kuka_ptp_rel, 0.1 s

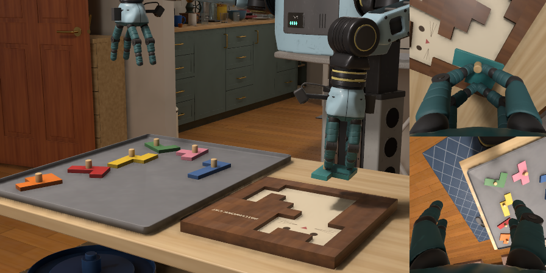R joints 99 40 -90 85 -85 97 135, 519 -213 1029, 1 -1 -100, 0 100 -1, 112, tips 19 -66 131, 19 66 131, -19 66 131, -19 -66 131. L joints 98 74 -113 89 -86 71 -122, 471 428 891, 7 -3 -100, -72 -70 -4, 7, tips 19 12 130, 19 -12 131, -19 -6 128, -19 4 128. Torso joints 684. Base. Camera 1293 1147 1188, -57 -79 -23, -81 59 -1

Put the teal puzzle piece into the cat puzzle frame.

L: PTP_REL {A1 -0.85, A2 -0.33, A3 -0.21, A4 -0.48, A5 0.04, A6 -1.03, A7 -0.18}
L: GRIP(0.0)
